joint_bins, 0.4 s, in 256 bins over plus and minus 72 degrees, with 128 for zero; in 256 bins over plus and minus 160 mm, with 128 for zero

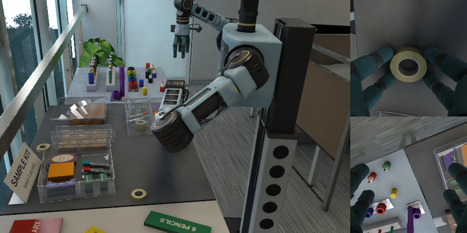R joints 118 107 -89 135 105 -115 -49, 271 -389 1061, 0 0 -100, 17 98 0, 90, tips 19 -53 131, 19 53 131, -19 53 131, -19 -53 131. L joints 54 30 -88 126 -121 94 115, 267 38 817, -6 -2 -100, 93 36 -6, 35, tips 19 25 131, 19 -26 131, -19 -26 131, -19 27 131. Torso joints 683. Base. Camera 253 1159 1451, 2 -91 -42, -100 -4 4

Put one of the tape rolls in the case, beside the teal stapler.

128 128 128 128 128 128 128 206 128 128 128 128 128 128 128 128 128 128 128 128 128 128 128 128 128 128 128 28 128 125 128 128 133 128 128 131 128 128 125 128 128 128 128 128
